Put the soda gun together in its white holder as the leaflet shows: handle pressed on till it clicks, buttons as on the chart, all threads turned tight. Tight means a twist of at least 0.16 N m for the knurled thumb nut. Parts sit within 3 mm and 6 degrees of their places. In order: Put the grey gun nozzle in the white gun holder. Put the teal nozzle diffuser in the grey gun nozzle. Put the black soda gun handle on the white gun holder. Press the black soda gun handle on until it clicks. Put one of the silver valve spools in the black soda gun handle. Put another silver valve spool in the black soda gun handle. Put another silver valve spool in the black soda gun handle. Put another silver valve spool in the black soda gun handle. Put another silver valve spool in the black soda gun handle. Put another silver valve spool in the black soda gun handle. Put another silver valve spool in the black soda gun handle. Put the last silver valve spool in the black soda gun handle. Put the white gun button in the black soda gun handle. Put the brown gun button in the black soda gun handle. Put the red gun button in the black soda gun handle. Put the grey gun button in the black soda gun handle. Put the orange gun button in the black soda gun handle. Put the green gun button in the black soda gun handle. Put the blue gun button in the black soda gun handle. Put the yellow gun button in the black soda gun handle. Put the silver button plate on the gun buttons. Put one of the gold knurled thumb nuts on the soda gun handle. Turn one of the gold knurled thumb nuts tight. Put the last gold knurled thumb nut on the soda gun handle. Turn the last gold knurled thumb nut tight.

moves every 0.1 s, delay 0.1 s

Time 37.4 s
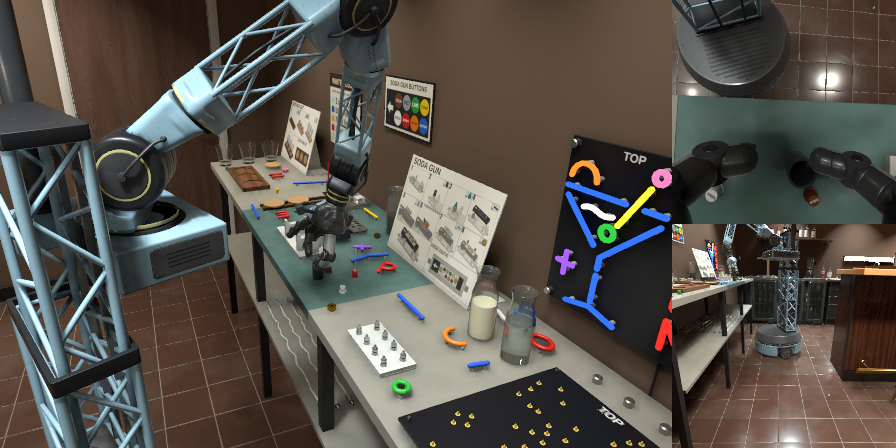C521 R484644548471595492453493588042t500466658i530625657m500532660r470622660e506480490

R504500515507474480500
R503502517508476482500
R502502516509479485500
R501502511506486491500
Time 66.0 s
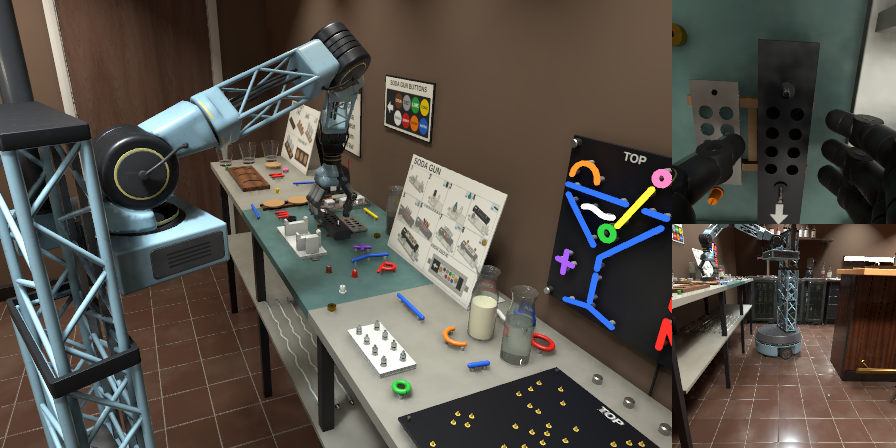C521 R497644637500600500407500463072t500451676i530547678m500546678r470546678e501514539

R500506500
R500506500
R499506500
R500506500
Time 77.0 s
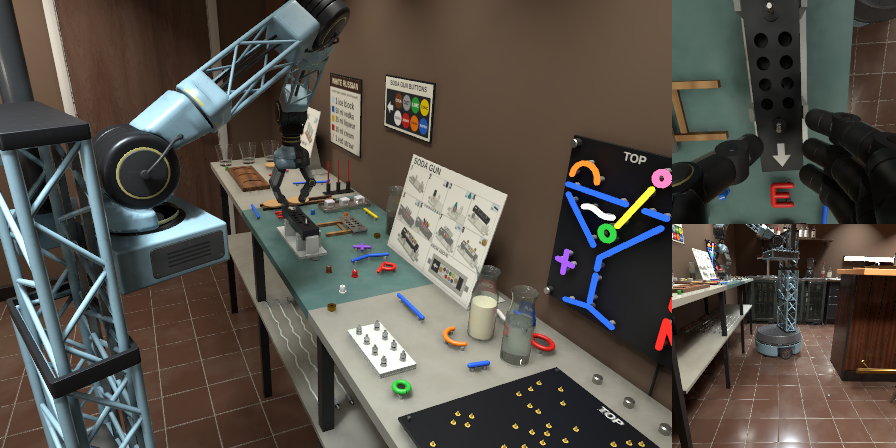C521 R461628634500600500403500475025t500473676i530523678m500522678r470522679e487494542

R495516511t500505500i500494500m500494500r500495500
Rt500505500m500497500
Rt500504499i500496499m500496499r500496499
R500499499501500499500t500501501i500499500m500499500r500499500
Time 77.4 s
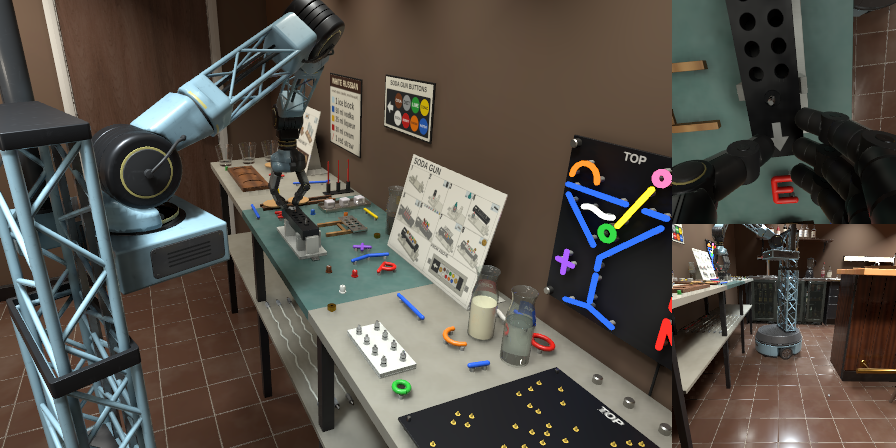C521 R460632637499600499403499477014t500480676i530517678m500517678r470518679e487497545

Rt500501500
hold
hold
R500502500
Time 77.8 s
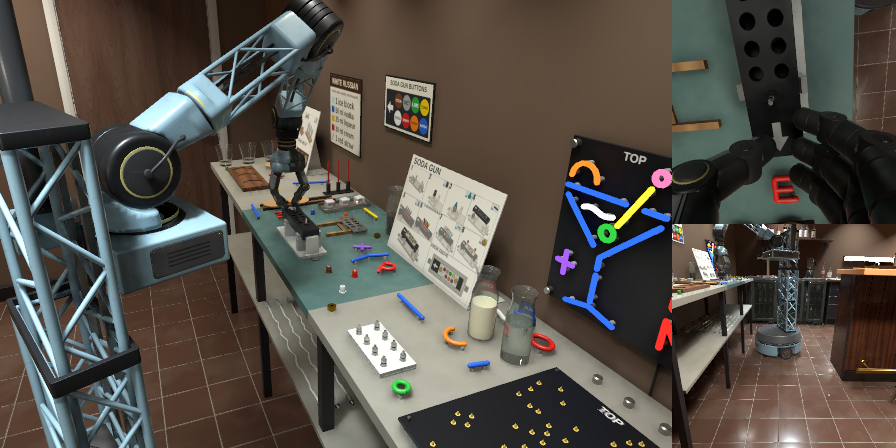C521 R460632637500600500403500477012t500481676i530517678m500517678r470517678e486497545

R500504500
R500504500
R500503500
R500503499
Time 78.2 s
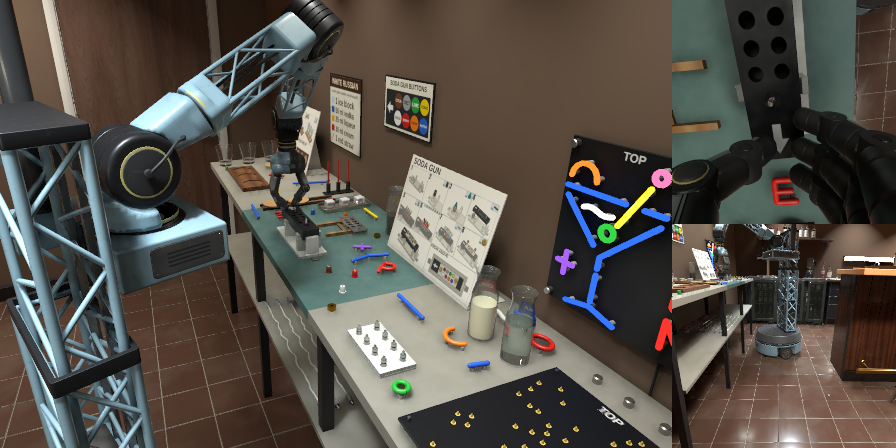C521 R460633637500600500403500476012t500481676i530517678m500517678r470517678e486498546

R500500500
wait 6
R500502499
R500505499
R500508499
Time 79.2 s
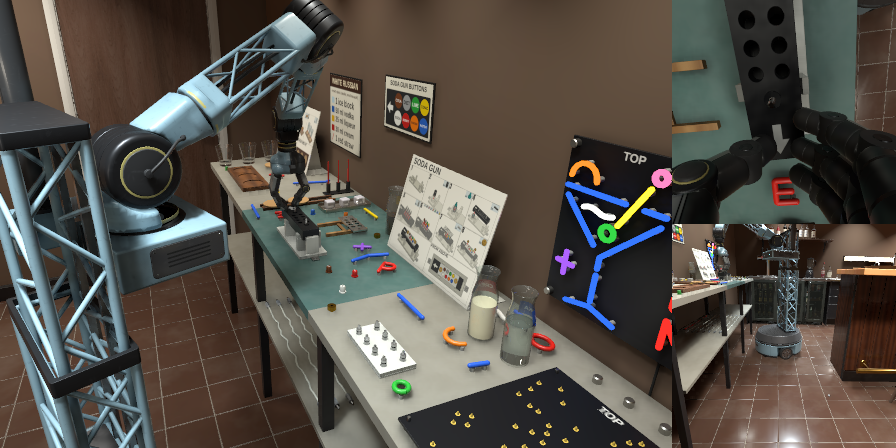C521 R460633637500600500403500476012t500481676i530517678m500516678r470517678e486498546

R500510499t500501501m500500499
R500511499
hold
R500512499i500499500
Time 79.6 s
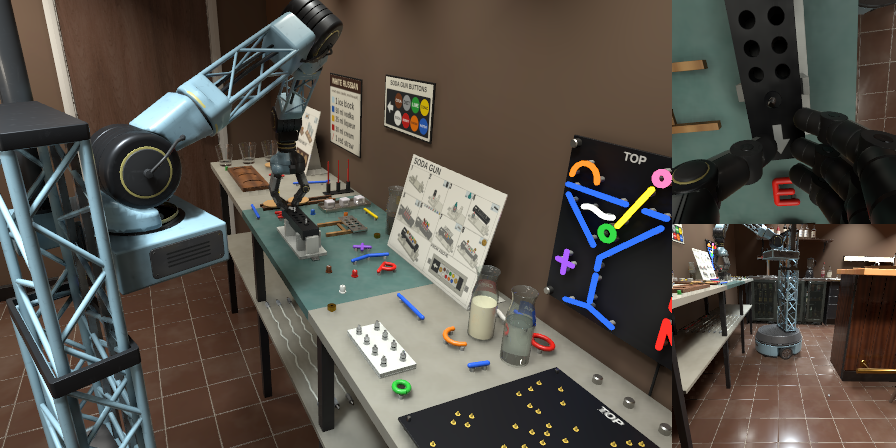C521 R460634637501600500403501477011t500482676i530517678m500516677r470517678e486498546

R499512499m500500501
hold
hold
R500513499i500498500
hold
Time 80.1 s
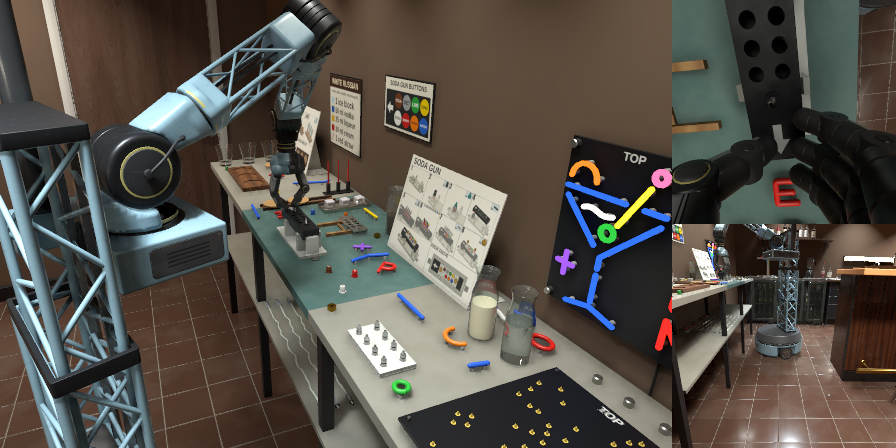C521 R460634637501600500403501477011t500482676i530517678m500516678r470517678e485498547

Rt500500501
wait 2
R500507499
R500500499t500499501m500501501
R499492499
R499485499
R500487499i500501500m500500499
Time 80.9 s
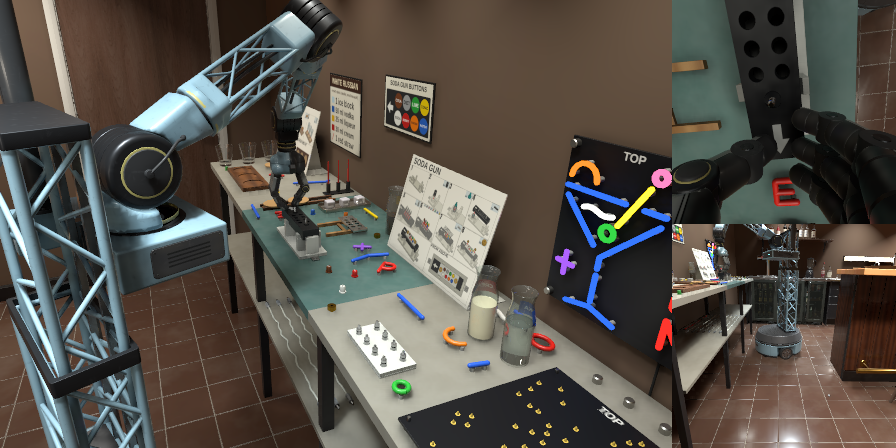C521 R460632637500600500403500477013t500481677i530516678m500517679r470517678e485496545

Rt500500499m500499499
hold
hold
Ri500501501m500501500
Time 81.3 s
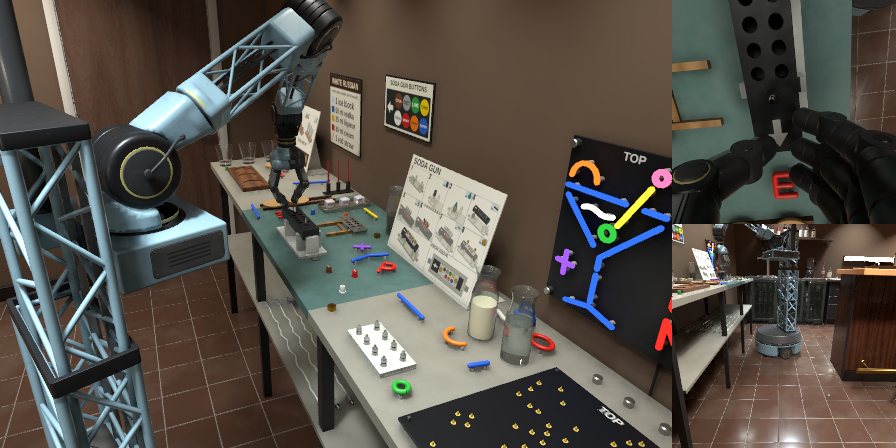C521 R460630637500600500403500476012t500481676i530516678m500517678r470517678e486495545

Rt500490504i500515504m500511503r500516504
R500500500t500466508i500548506m500534507r500553505
Rt500446505i500581495m500553504r500581494
Rt500440498i500583481m500557498r500586477
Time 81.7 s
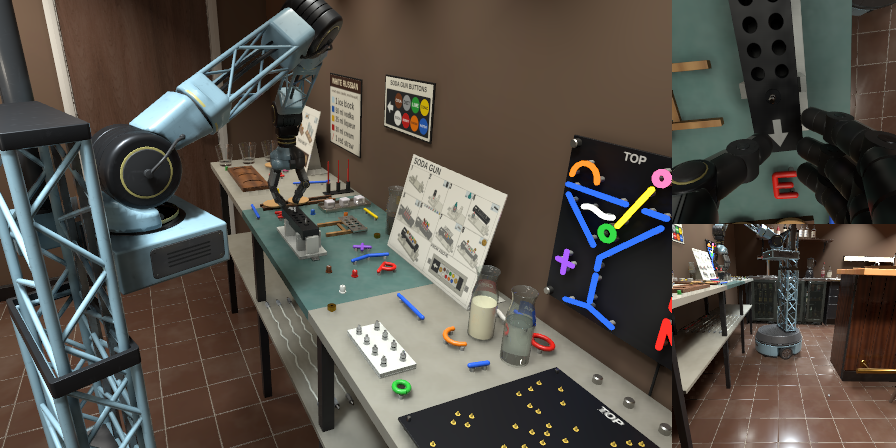C521 R460630637500600500403500477050t500464682i530545685m500537684r470548685e486495545

Rt500455494i500554480m500544493r500558475
Ri500526485
Rt500485495i500515489r500512490
Ri500511491r500506495
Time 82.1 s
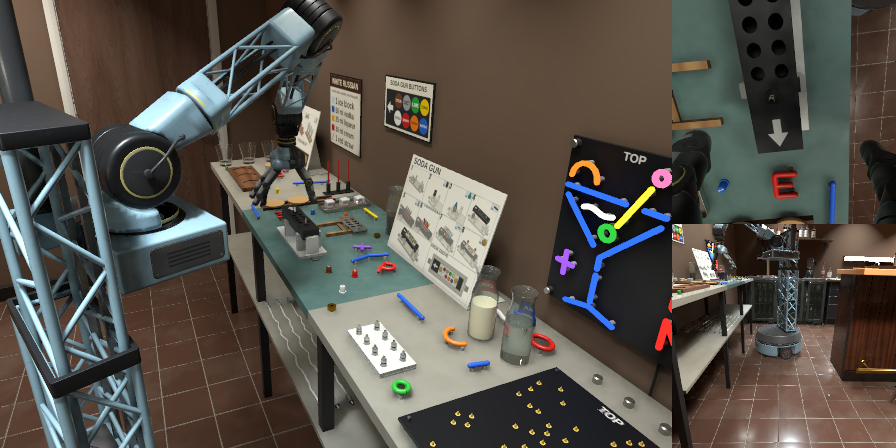C521 R460630637500600500403500476152t500413678i530615665m500589679r470620661e486495545

R501499498t500498498i500508493m500499500
R504493491500502500500t500504499m500495500
R508488481500504500500t500508499m500491500
R514489467500508500500t500509500m500490500
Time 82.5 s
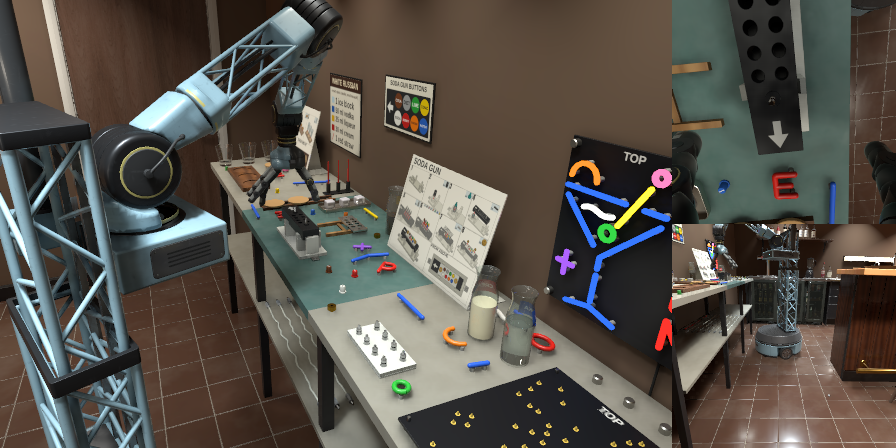C521 R461628635500600500402500478151t500412677i530624657m500586678r470625657e486492541

R518495455500512501500t500510500m500490500e510477468
R523500446500516501500t500509500m500490500e510475462
R526502440500518500500t500507499m500489499e507474461
R527503437499520500500t500506499m500489499
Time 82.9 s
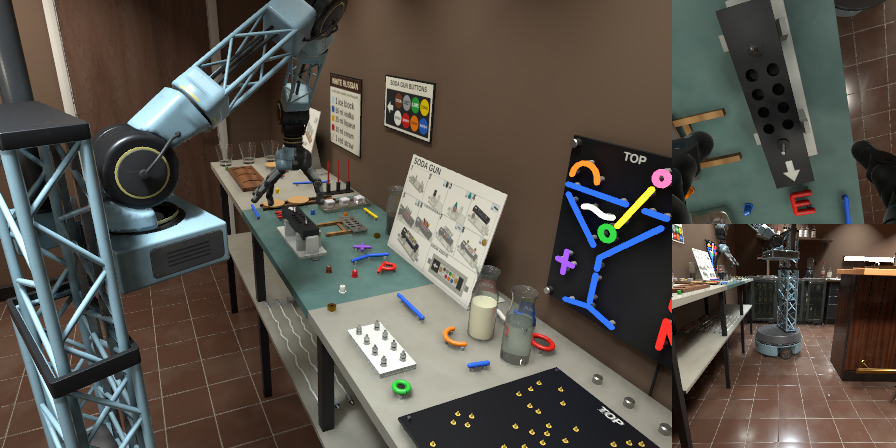C521 R469626616500600501400500497127t500423677i530625657m500573678r470625657e489481527

R527503436499521500500t500506500m500489500
R527504436499523501500t500507500m500490500
R527504436499524501500t500508500m500489501
R527503436499525500500t500509500m500489500
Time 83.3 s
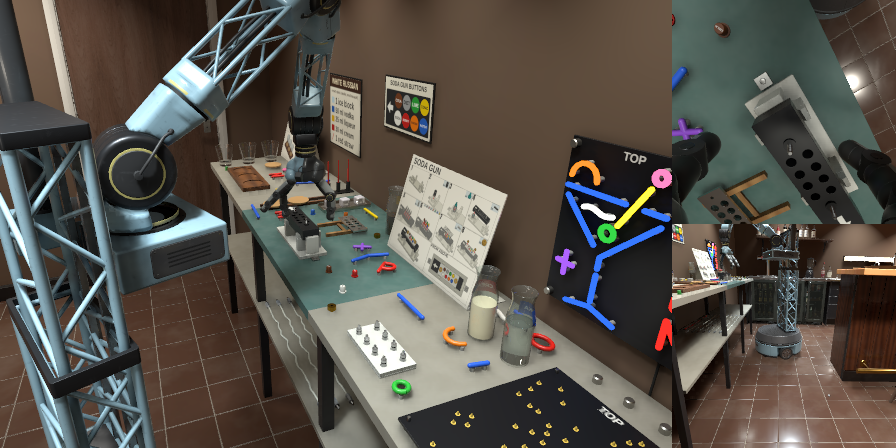C521 R480628590500600501404499528107t500430676i530625657m500560678r470625657e489470511

R526503437500525500500t500509500m500488500
R526503437500525500500t500509500m500488495e497483467
R527504436499526500500t500509500m500488490e498486467
R528504436499526500500t500509500m500489486e497487469
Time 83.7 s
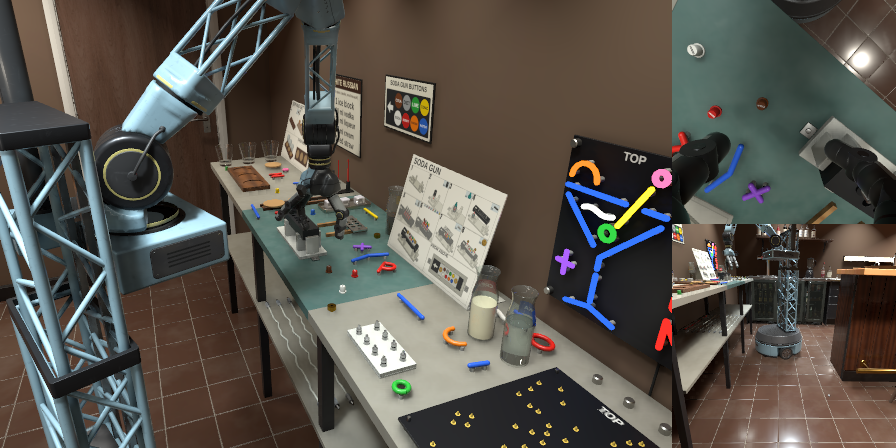C521 R492629564500600501421499561082t500439676i530625657m500545676r470625657e487462498

R526504437499526500500t500509500m500490487e496488470
R526503437499526500500t500509498m500491491e496489471
R527503436499527500500t500510494m500490496e497492471
R528503436500526500500t500511489m500491499e499493470
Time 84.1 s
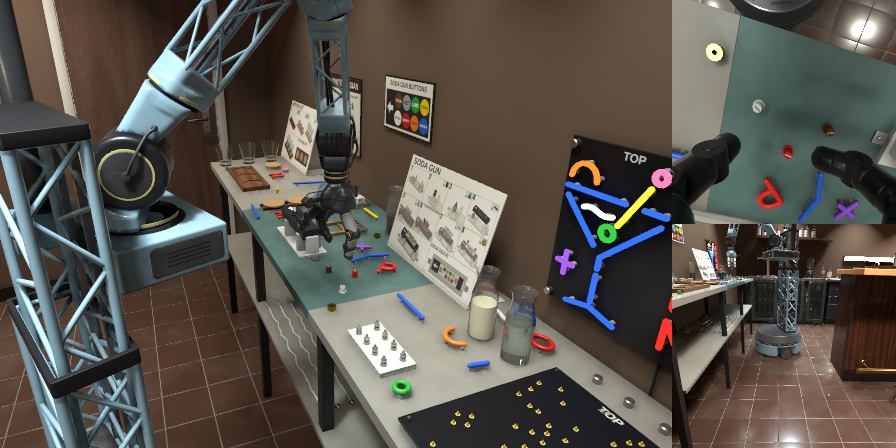C521 R503630538500600501449499586059t500449675i530625657m500531661r470625657e485458485

R526503436500526500500t500511485m500490500e500495469
R527503436499525500500t500510487m500495500
R527503436499525500500t500510492m500495500
R527503436499524500500t500508497m500495500
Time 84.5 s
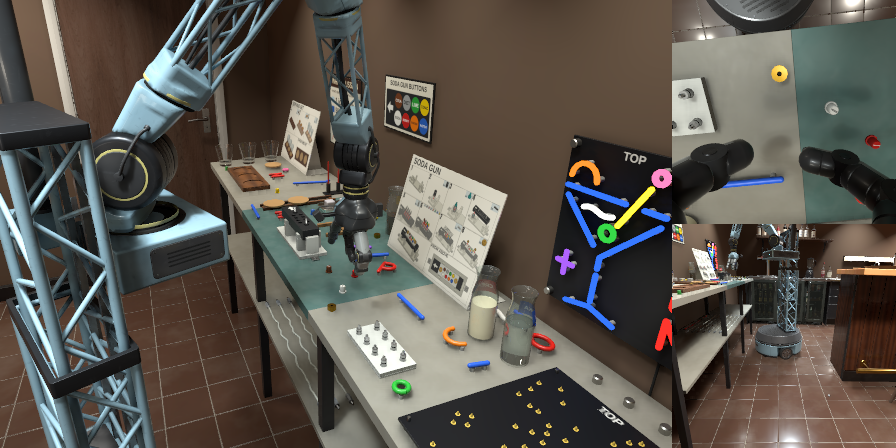C521 R514632511500600501484499599034t500464660i530625657m500522660r470625657e486457471

R527503436500523500500t500507500m500496500
R526504436500522500500t500505500
R526504437499521500500t500506500
R525505439499519500500t500505500
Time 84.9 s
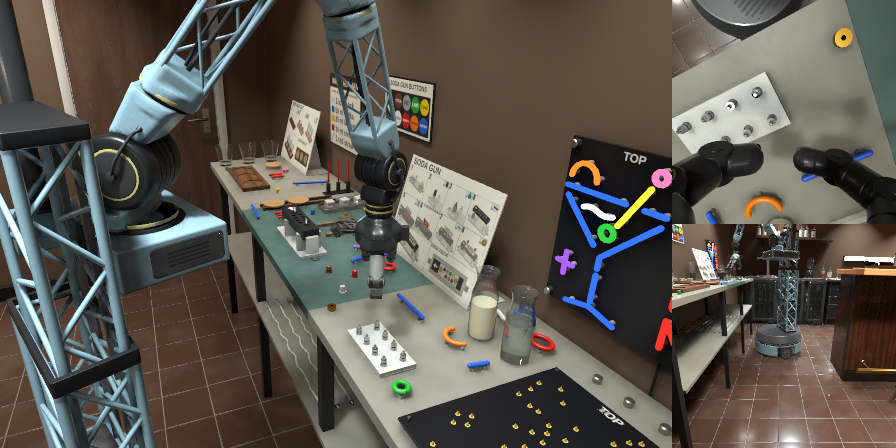C521 R527633482500600501521499598022t500472658i530625657m500518660r470625657e488458455

R524508444499516500500t500505500
R519517454499513500500t500505500
R514525466499510499500t500500499m500499500
R508528482t500502499i500498502m500496498r500499501
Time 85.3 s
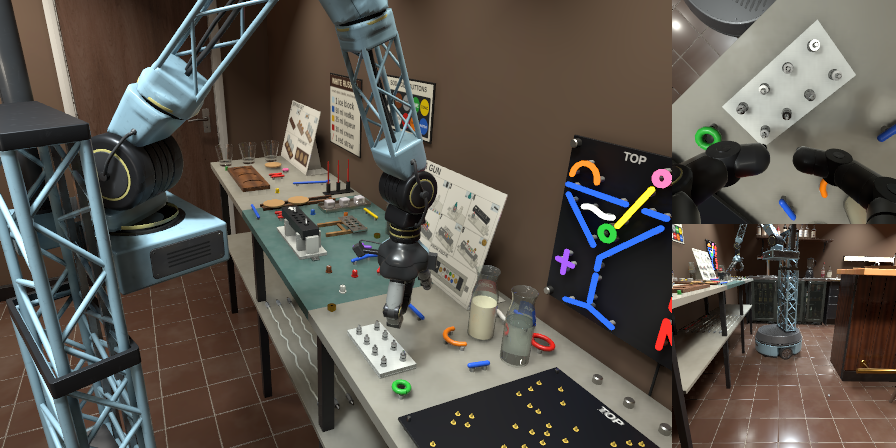C521 R534638464499600501538500592017t500477658i530625657m500518660r470625657e493464445

R503525492t500501500i500500501m500500499r500499500
R501515498t500501500m500499500
Rt500503499i500497503m500497499r500498501
Rt500502500i500500499m500501501r500503497
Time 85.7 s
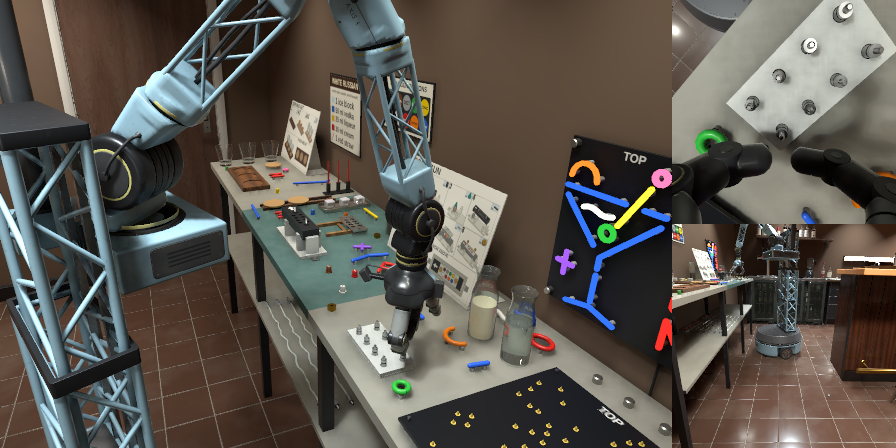C521 R536647460500600500541500591015t500478658i530624658m500516659r470620661e498469446

Rt500502500i500501499m500502501r500503497
R500501500i500503497r500503497
R498509501i500505496
R496517501i500504496r500503497
